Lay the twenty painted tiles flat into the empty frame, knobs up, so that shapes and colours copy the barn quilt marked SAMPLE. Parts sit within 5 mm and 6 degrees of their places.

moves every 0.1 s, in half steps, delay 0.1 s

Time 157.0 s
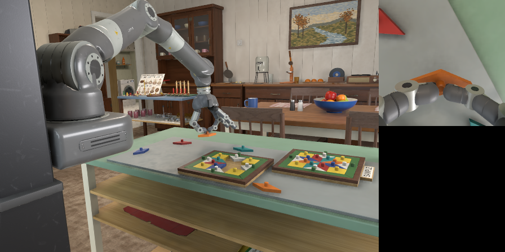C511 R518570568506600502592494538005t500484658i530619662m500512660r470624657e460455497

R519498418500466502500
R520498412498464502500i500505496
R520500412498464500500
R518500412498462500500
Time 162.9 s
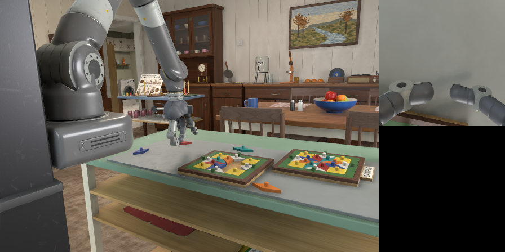C511 R481571532502600505534495594019t500478658i530624657m500520660r470623659e449424476

R405502550502508502500
R407504550502506500500
R407508552500506500500
R414518546500506500500
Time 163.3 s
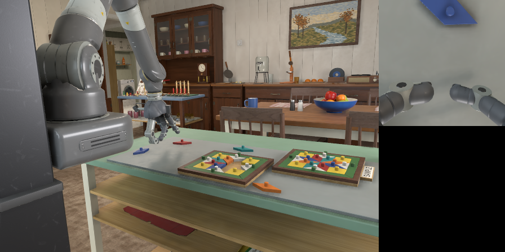C511 R460571544502600505540494592019t500478658i530624657m500520660r470623659e437427481

R428526540502504500500
R448524529
R468518517502502500500
R485510508
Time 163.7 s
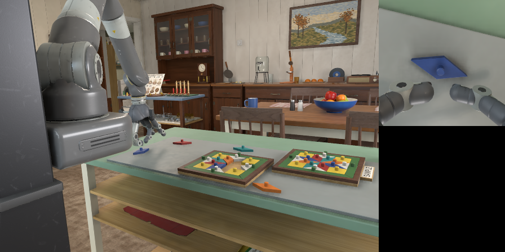C511 R446577552503600505543494590019t500478658i530624657m500520660r470623659e429432486

hold
hold
hold
hold
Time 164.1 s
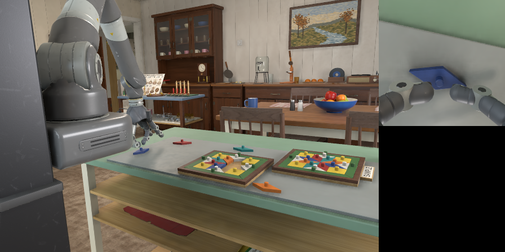C511 R445577552503600506543493590019t500478658i530624657m500520660r470623659e429433486

R500514498t500504500m500496500r500502498
R500524498500500502500t500505500m500495500
R500520500t500505500m500495500
R500510500t500504500m500495500
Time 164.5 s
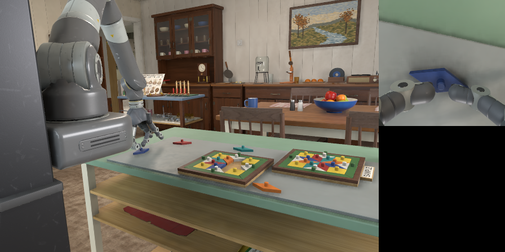C511 R445581552502600506543494590012t500481658i530624657m500516660r470622660e430435488

Rt500504500m500495500
Rm500495500
Rt500499499m500498499
Rt500501498i500497503m500496497r500501499
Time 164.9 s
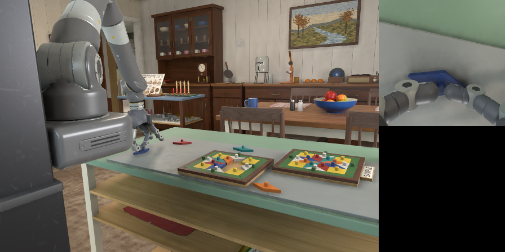C511 R445581552502600506543494590006t500484659i530624657m500513661r470621660e430435488

R500494500i500493506m500495497r500498501
R500482500t500503499i500493506r500497503
R500466500t500503499r500497502
R500454500t500504498i500494505m500495498r500498502
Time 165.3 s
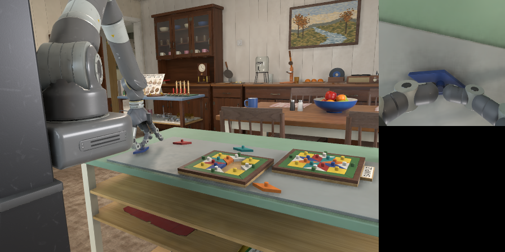C511 R445577552502600506543494590004t500484658i530618663m500511660r470617664e430432486

R502456500t500505498i500493505m500494497r500496503
R502466500i500493505m500493497r500492506
R500482500t500505497i500495504
Ri500493504m500492496
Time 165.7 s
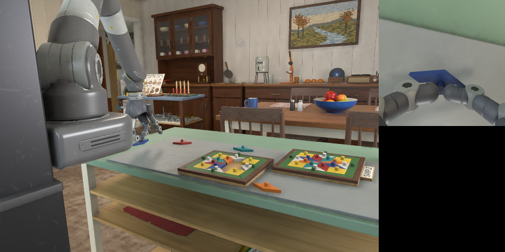C511 R445570552502600506543494590004t500484658i530611668m500512660r470610669e430428482

R500498500t500505497
hold
Ri500504497r500502499
hold
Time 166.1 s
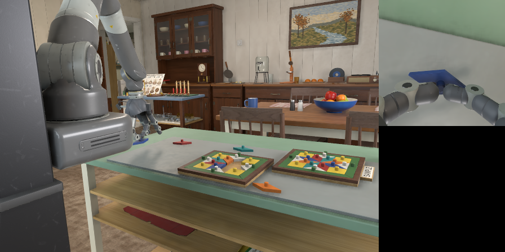C511 R445570552502600506543494590004t500484658i530605671m500512660r470609670e430428482

Ri500505497
Ri500505496r500502499
Ri500505496
Ri500505496
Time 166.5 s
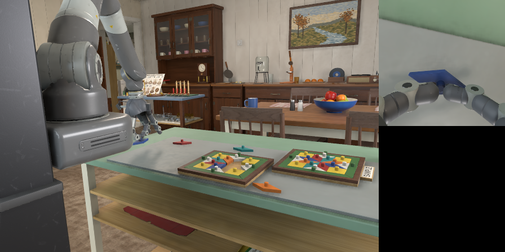C511 R445570552502600506543494590004t500484658i530612667m500512660r470610669e430428482

Ri500505496r500502499
Ri500505496r500502499
hold
hold
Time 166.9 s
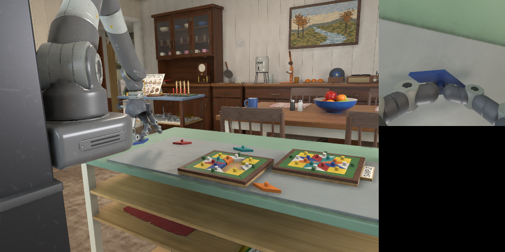C511 R445570552502600506543494590004t500484658i530617662m500512660r470612668e430428482

R517500491i500504497r500505496
R535500480498502500500r500506495
R556500469498506500500i500504497r500507495e519492491
R572500460500508500500i500503498r500508493
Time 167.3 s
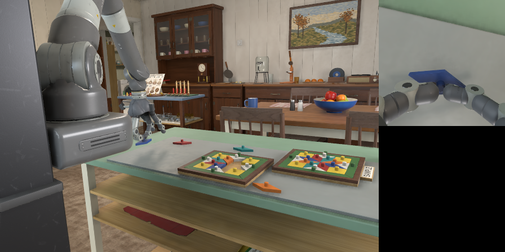C511 R454570547502600505546494589004t500484658i530622659m500512660r470618663e432427481

R582500454500508500500i500503498r500509492
R589498449498508500500i500503498
R591500449498508500500
R591500449498508500500
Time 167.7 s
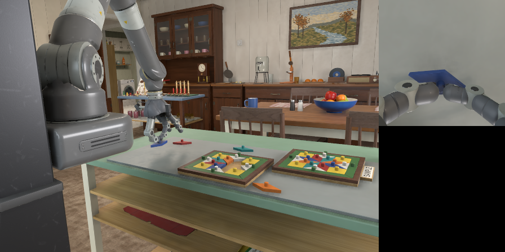C511 R471570537502600505550495586004t500484658i530625656m500512660r470625656e442424477

R593498446498508500500
R593498448498508498500
R591500449498508498500
R591500449498508500500
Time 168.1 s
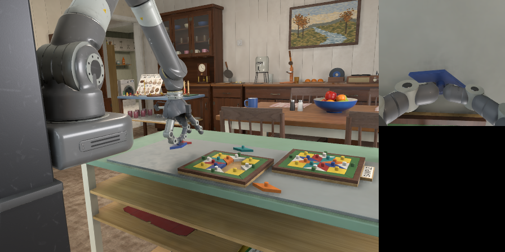C511 R491570525503600503555496583004t500484658i530625656m500512660r470626656e453423473

R591500449500508500500
R591500449500510500500
R591500449498510498500
R593500448498508498500
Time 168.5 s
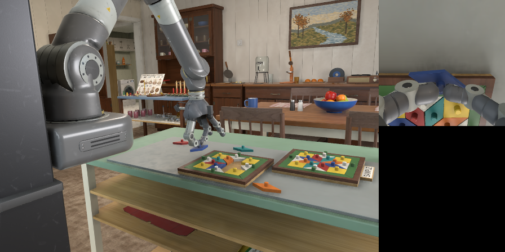C511 R512570513503600502561496579004t500484658i530625656m500512660r470626656e464424469

R591500449498508500500
R589500449500508500500
R582502454500506500500
R571504462500506498500e534514495
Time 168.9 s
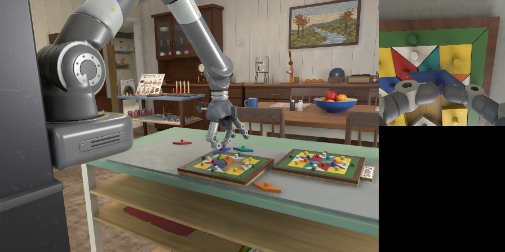C511 R531570502502600502565497576004t500484658i530625656m500512660r470626656e475426465

R550508474500506498500e524514500
R530512483e520512501
R516518489e515514506
R506524497
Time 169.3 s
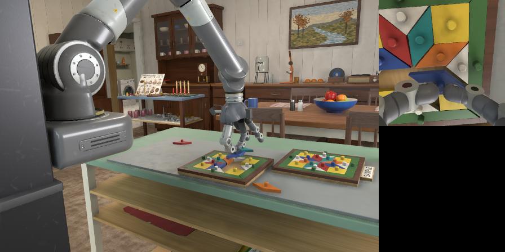C511 R539573498503600501567497574004t500484658i530625656m500512660r470626656e480429466

R500516500
hold
R500498500500500500500
hold
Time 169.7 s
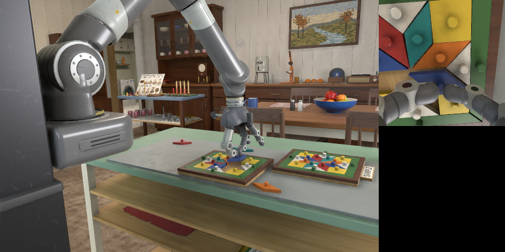C511 R539575498503600501567497574004t500484658i530625656m500512660r470626656e481431466

hold
R500502500
R500504500498502502500
R500508500
R502510500
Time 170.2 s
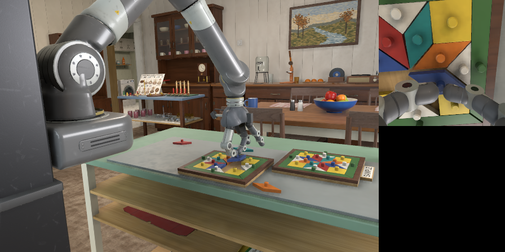C511 R539576498502600500568498574004t500484658i530625656m500512660r470626656e481432467

R502510500
R502510502
R503510504
R502506502
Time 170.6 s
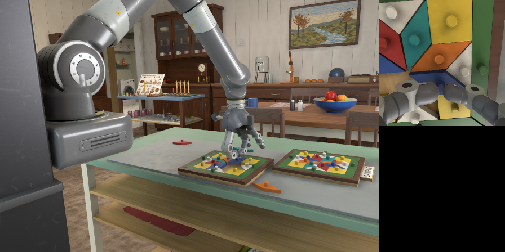C511 R540578498502600500568498573004t500484658i530625656m500512660r470626656e482433468

hold
R500500502
hold
hold
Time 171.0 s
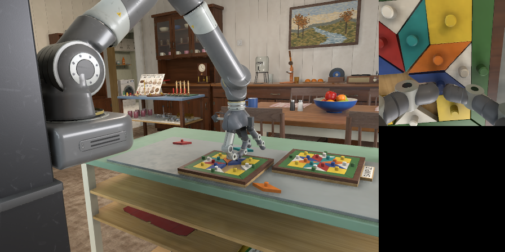C511 R540579498502600500568498573004t500484658i530625656m500511660r470626656e483433468

Rt500504498i500501499m500494497
Rt500501499m500498499
Rt500499500i500499500m500501500
Rt500498500i500499500m500502500
Rt500496500m500504500
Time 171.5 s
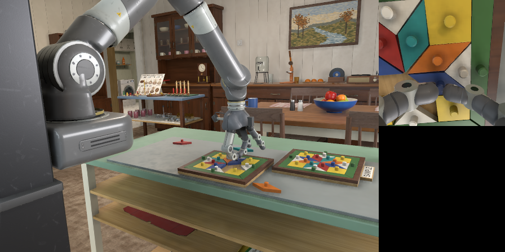C511 R540579498502600500568498573005t500483658i530624657m500512660r470626656e483433468

Rt500495500i500500501m500505500
Ri500501500m500507500r500500501
Rm500505500
hold
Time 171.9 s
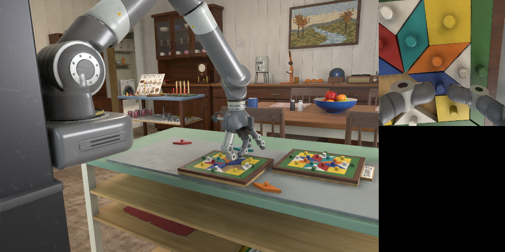C511 R540579498502600500568498573016t500479658i530626656m500518660r470626655e483434468

Ri500499501r500498501
hold
Rr500502498
R500496500
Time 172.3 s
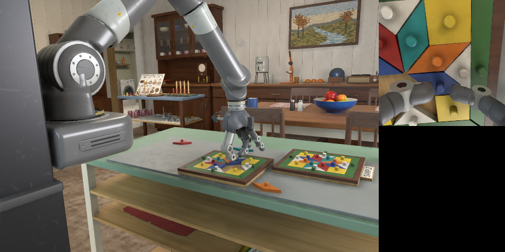C511 R540579498502600500568498573018t500478658i530625657m500519660r470621661e483434468

R500482500
R498468500
R490466514500506500500
R481470531500512500500
